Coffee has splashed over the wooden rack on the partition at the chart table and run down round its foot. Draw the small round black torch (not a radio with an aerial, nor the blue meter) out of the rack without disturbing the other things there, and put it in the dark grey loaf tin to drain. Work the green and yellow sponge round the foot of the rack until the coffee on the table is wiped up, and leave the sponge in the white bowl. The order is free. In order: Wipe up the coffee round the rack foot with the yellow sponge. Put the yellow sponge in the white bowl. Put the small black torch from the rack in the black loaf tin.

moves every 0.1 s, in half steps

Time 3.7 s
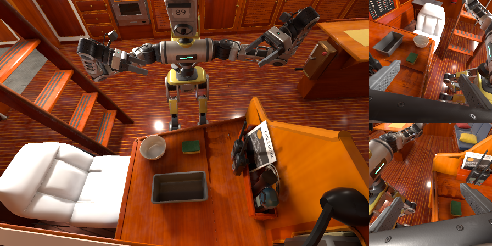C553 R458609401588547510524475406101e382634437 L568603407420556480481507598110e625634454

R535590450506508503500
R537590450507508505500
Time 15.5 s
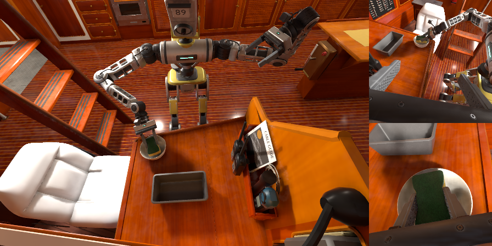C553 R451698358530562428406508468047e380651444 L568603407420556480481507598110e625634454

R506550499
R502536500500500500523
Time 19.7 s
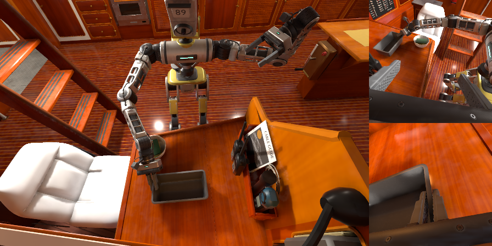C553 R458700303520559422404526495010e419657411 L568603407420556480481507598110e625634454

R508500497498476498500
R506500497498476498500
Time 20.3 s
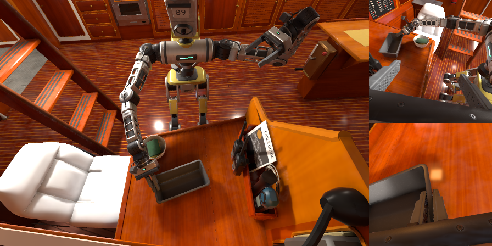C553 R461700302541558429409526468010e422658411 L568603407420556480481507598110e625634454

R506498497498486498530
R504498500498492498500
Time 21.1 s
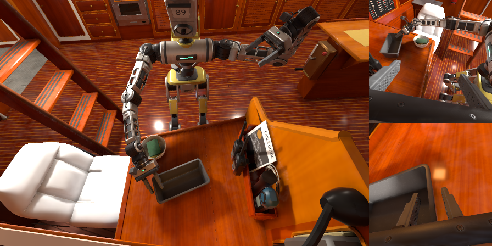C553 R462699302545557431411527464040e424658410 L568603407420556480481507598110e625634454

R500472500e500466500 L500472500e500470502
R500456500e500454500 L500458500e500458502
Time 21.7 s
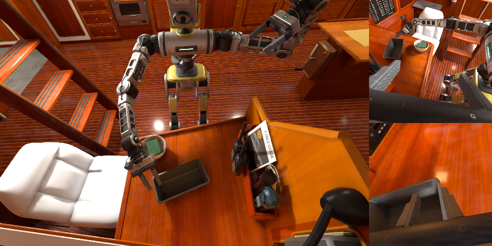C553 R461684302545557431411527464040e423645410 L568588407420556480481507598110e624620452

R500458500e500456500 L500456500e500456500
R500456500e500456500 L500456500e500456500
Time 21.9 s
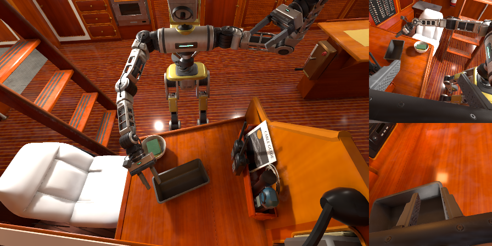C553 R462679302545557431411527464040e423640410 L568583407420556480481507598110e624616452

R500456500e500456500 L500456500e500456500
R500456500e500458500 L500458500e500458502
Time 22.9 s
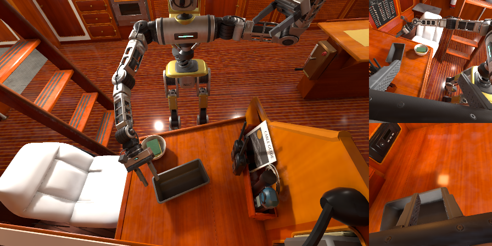C553 R461670302545557431411527464040e424628410 L568573407420556480481507598108e625604454

R493488513500500502500 L493508473500488500500
R485476532501500506506 L484520441502472502494
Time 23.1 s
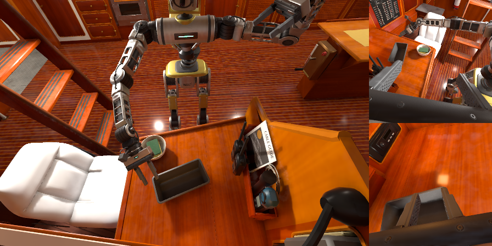C553 R461668304544557431410526464040e422628411 L567575403421556475475507597098e625604454

R481470544501502508500 L478526424502464502500
R483470548501502506513 L479526420502460500494
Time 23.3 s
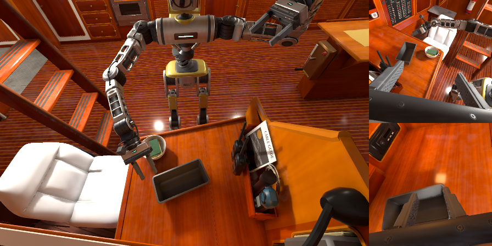C553 R459666307542558431410524465046e413626413 L565577397424556468465506593098e625605453

R483470548501502506500 L481528420500460500500
R483470546501502506500 L481528420500460502494
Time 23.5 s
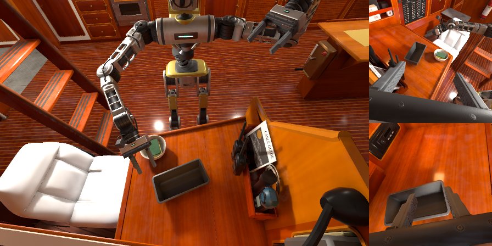C553 R457662314540560430408521466053e406624416 L562581387431556455449506586086e624605451

R483470546501502506500 L481528420502460502500
R483470546501502506507 L481526420502460502495
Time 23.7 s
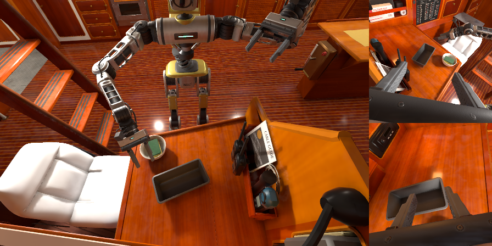C553 R455659317538560430408519466053e401621420 L561583380436556448440504580086e623606449

R481470546501502506500 L481526422500462502500
R483470546501500506500 L482526424500462502494
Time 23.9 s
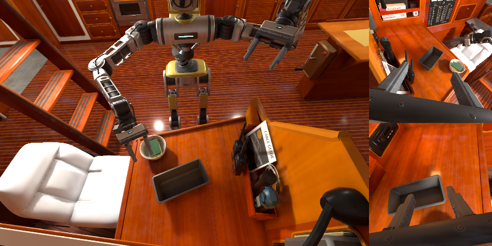C553 R453655324536561430407517467060e396620423 L558587370445556438427504568075e621606445

R483470544501500506500 L484528423500460502500
R483470544501502506506 L483528421502460500494
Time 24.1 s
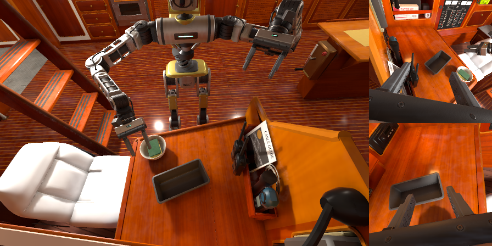C553 R451652328534562430407515467066e392618426 L556590361454556431418503557069e619606441

R481470546501502506500 L485528421502460500500
R481470546501502506500 L487530419502460502495
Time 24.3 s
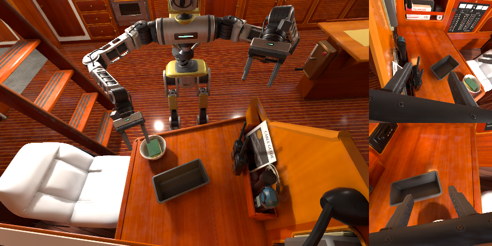C553 R449649334532563429406512468066e389616429 L555593353465557426410502544064e615606435

R483470544501502508500 L491536416500460502500
R483470544501502508507 L495540412500460502491
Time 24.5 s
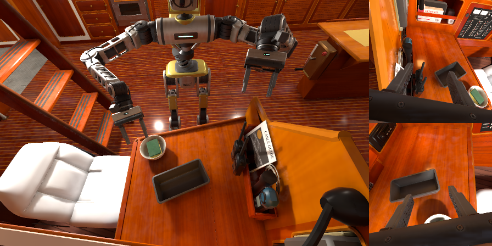C553 R447646338530564429405510469073e386615432 L553597344475557421405501531055e610607430

R483468544501502506500e475476529 L498546408502462500500
R481470546501502506500 L504552405502462500500
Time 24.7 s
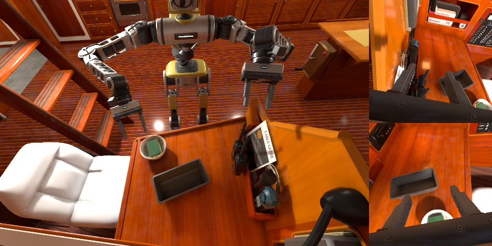C553 R445642343528565429405508470073e383612436 L553602334486558419402501518055e605607425

R483470546501502506500 L512556404502464502500
R483470544501502506507 L518560406502468502500
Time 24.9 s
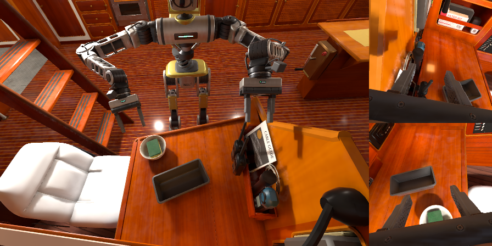C553 R443639348525565429404505471080e381610439 L554608324496558419400500505055e599608420

R483470544501502506500 L522562407500472500500
R481470546501502506500 L525564411500474500500
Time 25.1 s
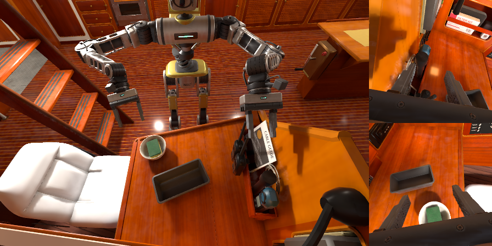C553 R442636353523566429404503472080e379609442 L556614314504558419400500496055e592609416

R481470546501500508500 L525564411502476500500
R483470544501500508500 L525560413502476502500
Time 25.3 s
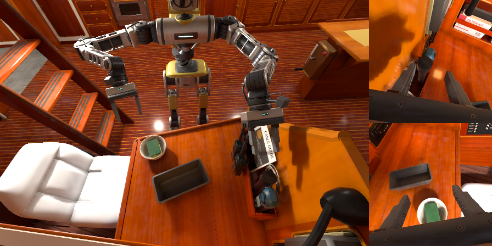C553 R440632358521567429404501472080e377608446 L559621305511559420401500487055e585610412

R487480530 L518542440500484500500
hold
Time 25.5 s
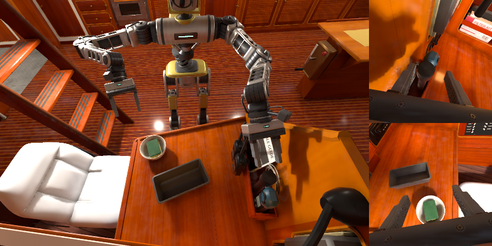C553 R438631360521567429404500472080e376607449 L560624300514559421402500483055e577609409

L506502497500498500500
hold
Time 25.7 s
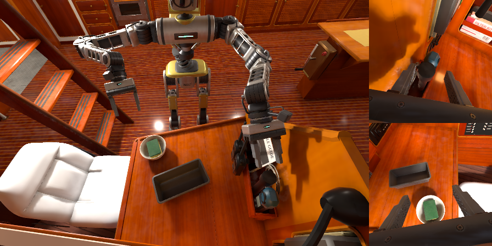C553 R438631361521567429404500472080e375607449 L560624299515559421402500482055e577609409

L500502500
L500504500
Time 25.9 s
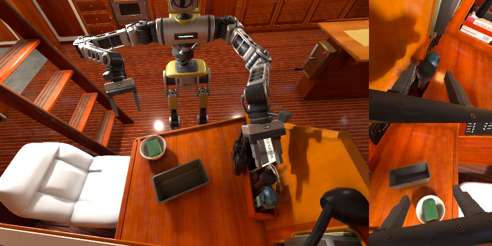C553 R438631361521567429404500472080e376607449 L560625299515559421402500482055e577609409

L505520489
L510542477
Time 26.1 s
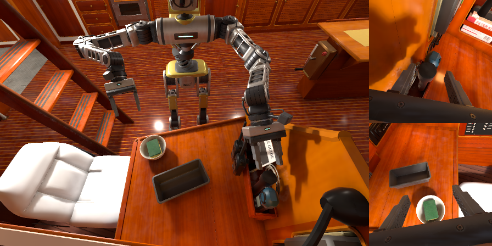C553 R438631361521567429404500472080e376607449 L561626299515559421402500482055e576609409

L509552473
L509548475
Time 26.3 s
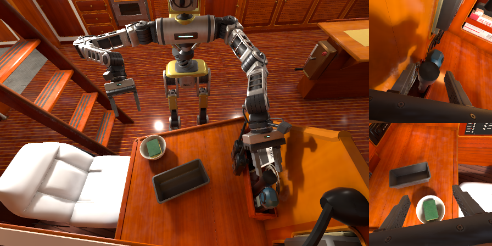C553 R438631361521567429404500472080e376607449 L562632296515559421402500482055e573611408

L506538479
L502530484
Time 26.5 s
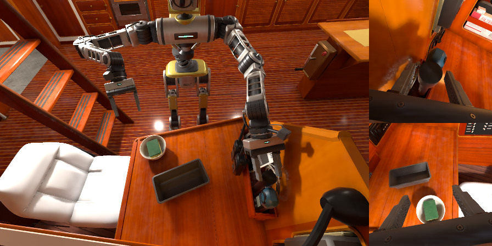C553 R438631361521567429404500472080e376607449 L563636293515559421402500482055e569611407

L501518490
hold
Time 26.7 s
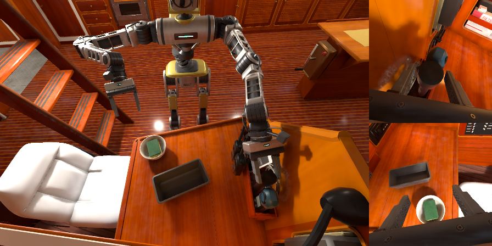C553 R438631361521567429404500472080e376607449 L563638292515559421402500482055e566611407

hold
L500498500500500500477
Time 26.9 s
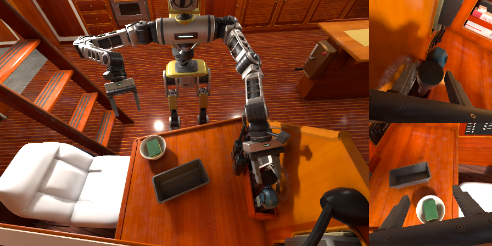C553 R438631361521567429404500472080e376607449 L563638292515559421402500482055e566611407

hold
hold
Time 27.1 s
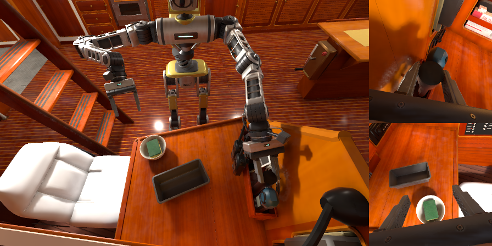C553 R438631361521567429404500472080e376607449 L563638292515559421402500482042e566611407

hold
L500498500
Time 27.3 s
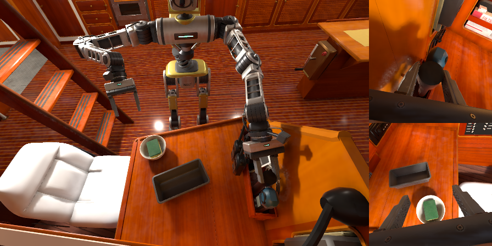C553 R438631361521567429404500472080e376607449 L563638292515559421402500482042e566611407

L498470502
L496434504
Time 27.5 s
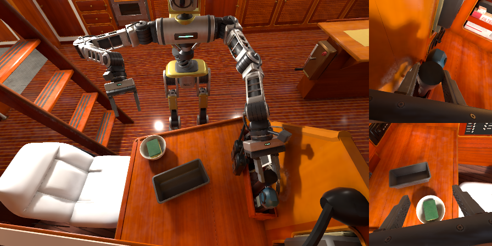C553 R438631360521567429404500472080e376607449 L563634292515559421402500482042e566610407

L497410506
L495412507
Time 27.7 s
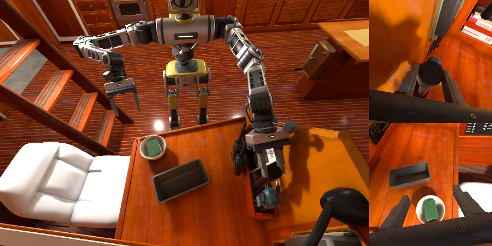C553 R438631361521567429404500472080e376607449 L562625293515559421402500482042e567606406

L475428511500496504500
L448450520501490510500
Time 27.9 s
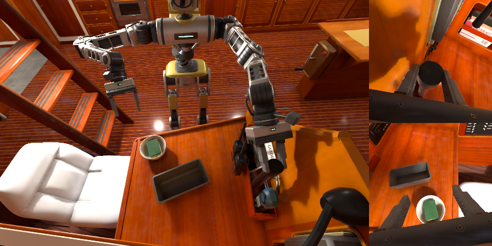C553 R438631361521567429404500472080e376607449 L559618294515560421402498480042e565601406

L430482526504484518500
L429508528505480524500
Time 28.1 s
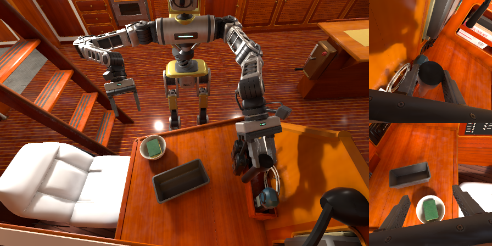C553 R438631361521567429404500472080e376607449 L551617297516562423404491473042e564600406

L441524527507476527500
L462528522507474527500
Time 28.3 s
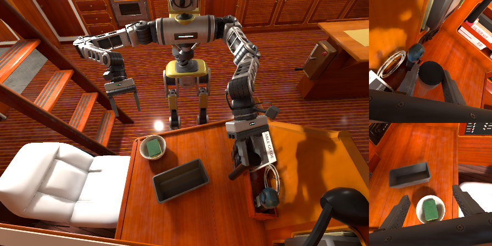C553 R438631361521567429404500472080e376607449 L546620300516566426408483464042e562602406

L474528521507474529500
L480530520507474529500
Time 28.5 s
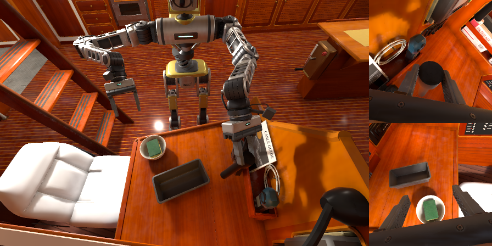C553 R438631361521567429404500472080e376607449 L543623302516569430414474455042e560602406

L482530518507474529500
L482528518507476527500
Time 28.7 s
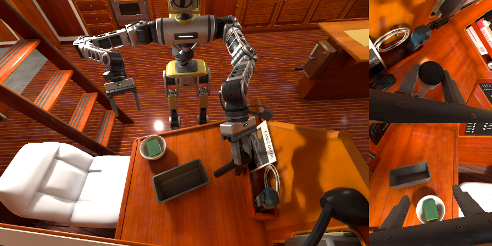C553 R438631361521567429404500472080e376607449 L542625304515572432420468449042e559603406

L478526518507476527500
L478526518507474527500
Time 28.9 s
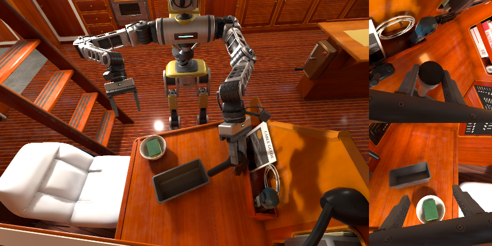C553 R438631361521567429404500472080e376607449 L540628306513575436429462441042e559605406

L476528519507474529500
L474526517507474529500
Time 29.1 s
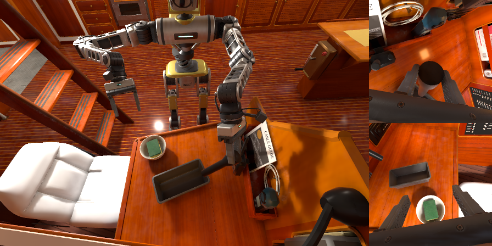C553 R438631361521567429404500472080e376607449 L536632308511579440442456432042e558606406

L472524517505474528500
L470522517507474527500
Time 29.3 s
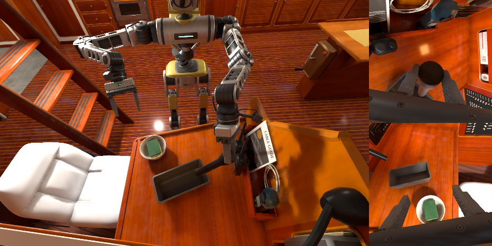C553 R438631361521567429404500472080e376607449 L533635310509581442454452425042e557607406

L469522515507476529500
L469520515507476529500
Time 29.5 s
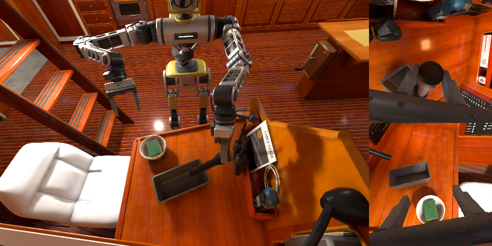C553 R438631361521567429404500472080e376607449 L531636311506583445463450421042e556608406

L467520516507474529500
L465518514507474529500
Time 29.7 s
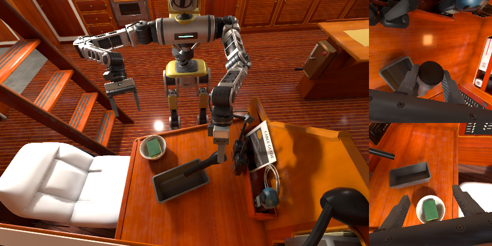C553 R438631361521567429404500472080e376607449 L528639313502585447476449417042e555609406

L463518512507474529500
L465516512505476528500
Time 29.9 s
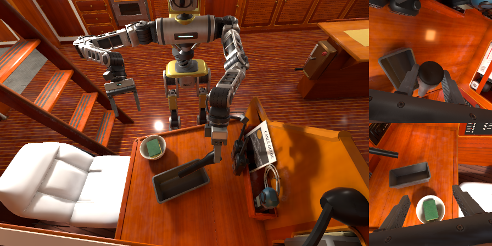C553 R438631361521567429404500472080e376607449 L523641314497587450493450414042e553610406

L463514510505476528500
L463512510507474529500
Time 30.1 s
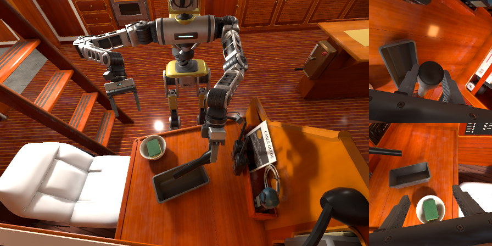C553 R438631361521567429404500472080e376607449 L519643315492587452506452412042e552612406

L463512508507474529500
L463510508507476529500
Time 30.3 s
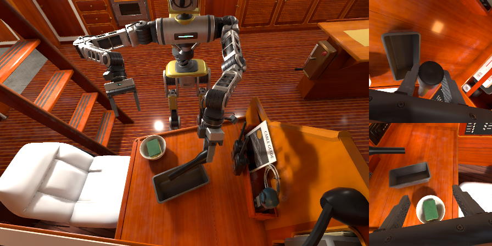C553 R438631361521567429404500472080e376607449 L515644316488587453519456412042e551612406

L462510506507476529500
L462508506507476527500
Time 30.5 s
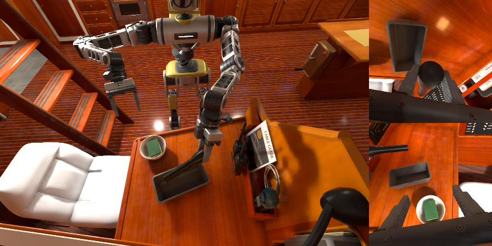C553 R438631361521567429404500472080e376607449 L511645317483587454532461413042e550613406

L474504503504482520500
hold
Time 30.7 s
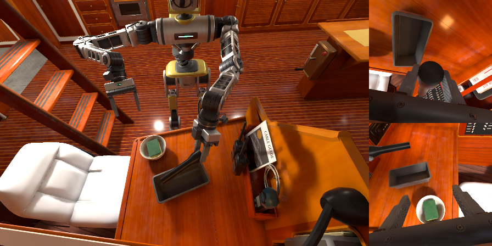C553 R438631361521567429404500472080e376607449 L509645317480587455539464415042e548614406

hold
hold
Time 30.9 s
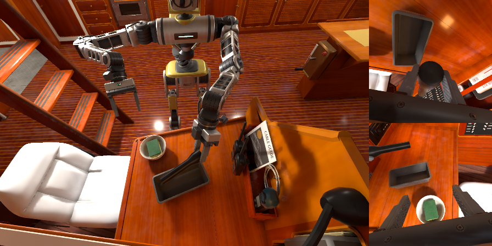C553 R438631361521567429404500472080e376607449 L509645317480587455539465415042e548614406

R500502500 L500502500
R500510500e500506500 L500510500e500514500
